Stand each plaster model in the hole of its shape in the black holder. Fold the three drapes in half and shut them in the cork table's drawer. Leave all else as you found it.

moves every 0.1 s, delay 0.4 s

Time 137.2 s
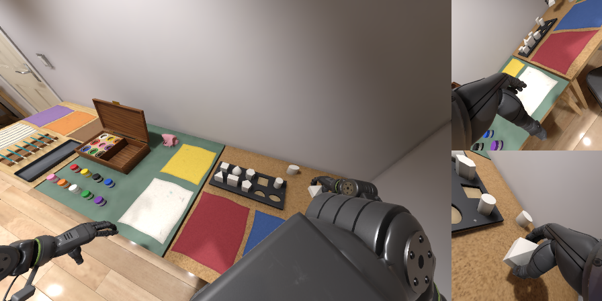C546 R603654331500600500496500600045t512510605i520567605m505567605r491536547l482535543e594603235 L404631273500600500440500420081t513510603i518411604m503410605r489410602l476412586e392592182

R453499521500511500500
R453499521500511500500
R452498521500511500500e471519527
R452498521500510500500e477514528
R453499521500511500500e475512529
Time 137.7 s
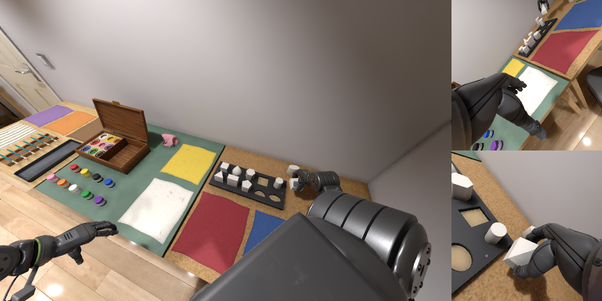C546 R583654341500600500512500599045t512510605i520567605m505567605r491536547l482535543e583615242 L404631273500600500440500420081t513510603i518411604m503410605r489410602l476412586e392592182

R454501521500511501500e473511529
R456503520501511501500e477508529
R468508514e486505521
R481513508e492502511
R493517503500501500500e495501503
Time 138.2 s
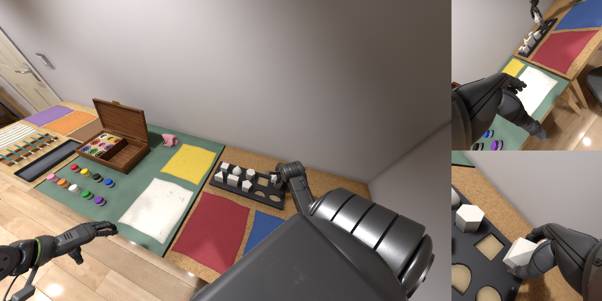C546 R562654350500600499529501596045t512510605i520567605m505567605r491536547l482535543e571623254 L404631272500600500440500420081t513510603i518411604m503410605r489410602l476412586e392592182

R498519500e496501499
R500520499e497501498
R501520499
R501517499
R501512499
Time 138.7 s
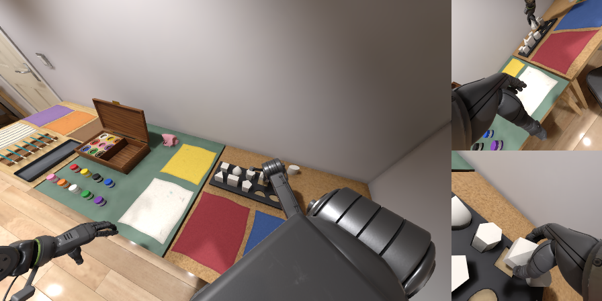C546 R552659355500600500537500593045t512510605i520567605m505567605r491536547l482535543e564625261 L404631272500600500440500420081t513510603i518411604m503410605r489410602l476412586e392592182

R501507499
hold
hold
hold
R500499499
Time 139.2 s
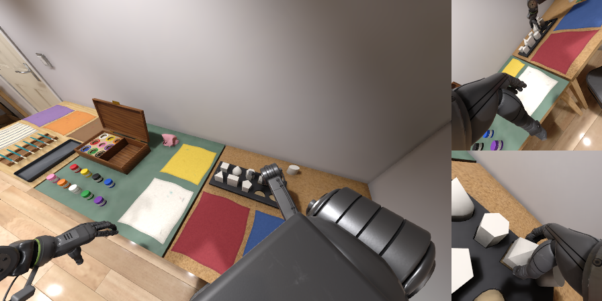C546 R552666355500600499536501593045t512510605i520567605m505567605r491536547l482535543e563625260 L404631272500600500440500420081t513510603i518411604m503410605r489410602l476412586e392592182

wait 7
R502500500500501500500
R502501501
R502501501
R501501500
R501502500
R501503499
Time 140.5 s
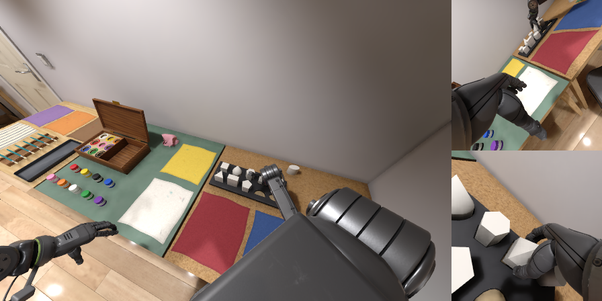C546 R552667355500600500537500593045t512510605i520567605m505567605r491536547l482535543e563625260 L404631272500600500440500420081t513510603i518411604m503410605r489410602l476412586e392592182

R501504499
R500504499
R500504499e503499501
R500504499e506498502
Re506498502
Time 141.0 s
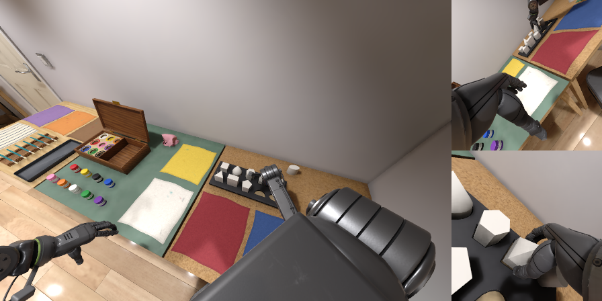C546 R552668355500600500537500593045t512510605i520567605m505567605r491536547l482535543e563625260 L404631272500600500440500420081t513510603i518411604m503410605r489410602l476412586e392592182

hold
R501501499
hold
hold
hold
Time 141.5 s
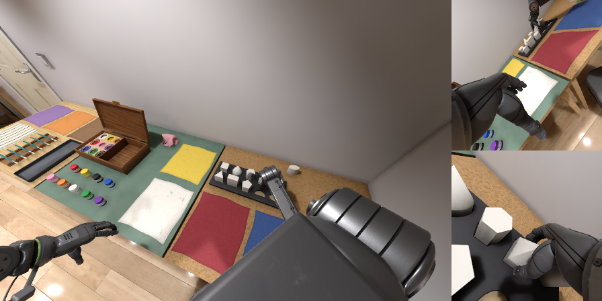C546 R552670355500600500537500593045t512510605i520567605m505567605r491536547l482535543e564625261 L404631272500600500440500420081t513510603i518411604m503410605r489410602l476412586e392592182

hold
Rt501508500i499496500m500496500
Rt500501500i500499500m500499500
Rt500499500i500501500m500501500
Rt500499500i500502500m500502500
Rt500499500i500503500m500503500
R501501500t500498500i500503500m500504500
Rt500492500i500510500m500511500r500500502l500499502
Rt500490499i500512500m500514500r500499503
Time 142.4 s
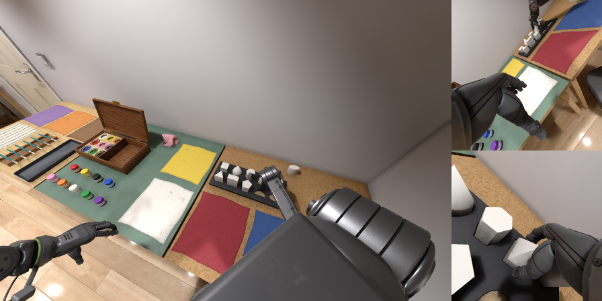C546 R552670355500600500537500593047t513508605i520568605m505567605r491536547l482535543e565625261 L404632272500600500440500420081t513510603i518411604m503410605r489410602l476412586e393592182

Rt500493499i500512499m500513500r500499506l501498505
Rt500499500i500504500m500509500r500499505l500499502
Ri500499500r500500503l500500501
Ri500497500m500502500r500500502l500500501
Rt500503500i500498500m500499500r500499502l501499503
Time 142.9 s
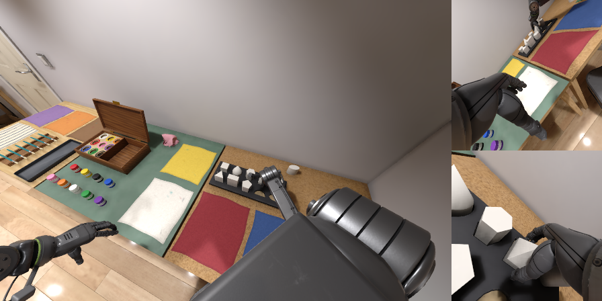C546 R552670355500600500537500593064t513500605i520578605m505576605r491535549l481534544e565625261 L404632272500600500440500420081t513510603i518411604m503410605r489410602l476412586e392592182

Rt500512501i500495501m500493501r500500501l501500502
Rt501520500i499491501m500489500r500500498l501501499
Ri499491501m500489500l501500498
R501500499t501507500i500497500m500494500l500500498
R501496500t500505499i500496500m500496500r500500498l500500498
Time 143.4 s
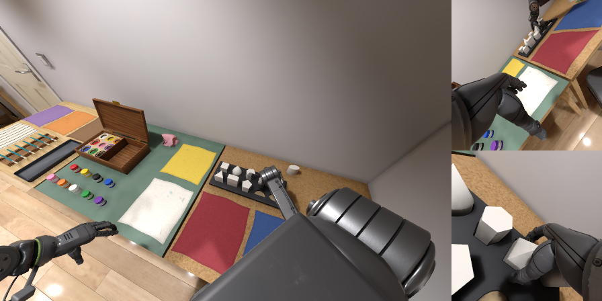C546 R552670355500600500537500593071t512499604i520580605m505585605r491534554l482533548e564625261 L404631272500600500440500420081t513510603i518411604m503410605r489410602l476412586e392592182

R501489500t500503499r500500498
R501480501t500492499i500502499m500501500r500499502l500500502
R501472500t500486499i501508499m500506500r500500504
R501473499r500501503
R501482499t500494500r500500502l500500501
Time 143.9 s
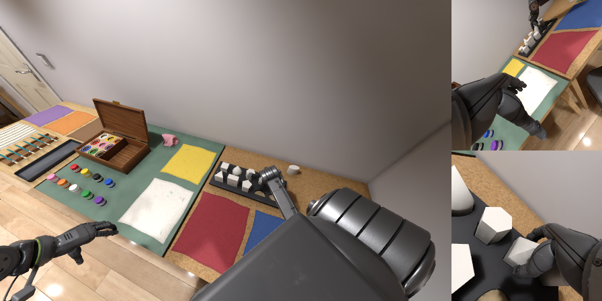C546 R552669355500600499537501593050t513511605i519572606m505574605r492534552l482533546e565625261 L404632273500600500440500420081t513510603i518411604m503410605r489410602l476412586e393592182

Rt500500501i500501500r500500501l500500501
hold
hold
Rt500501500l501500501
hold
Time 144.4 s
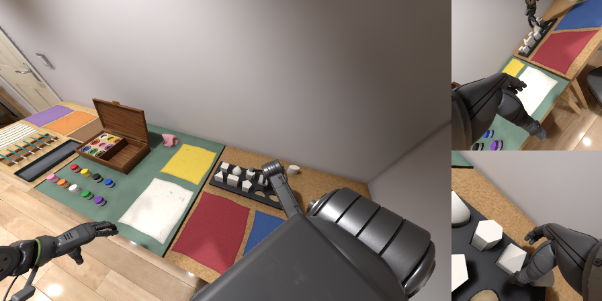C546 R552660355500600500537500593069t513498604i520579605m505579605r492534555l482533549e566624261 L404631272500600500440500420081t513510603i518411604m503410605r489410602l476412586e392592182

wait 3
R501494499
R501488498
R505483495500497500500
R511482491500493500500
R519487485500487500500
R526493480500483500500
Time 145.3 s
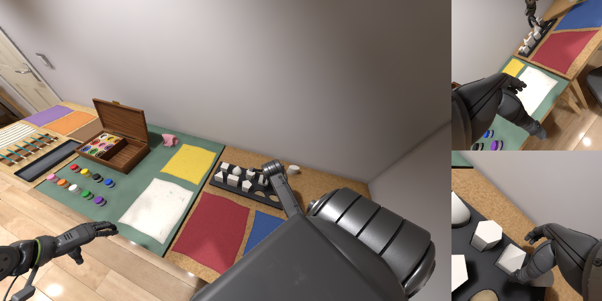C546 R552660355500600499537500593067t513500605i520579605m505579605r492534556l482533550e566624262 L404631272500600500440500420081t513510603i518411604m503410605r489410602l476412586e392592182

R529498476500480500500
R531499475500479500500
R531499475500479500500
R531499475500479501500
R530500475500479501500
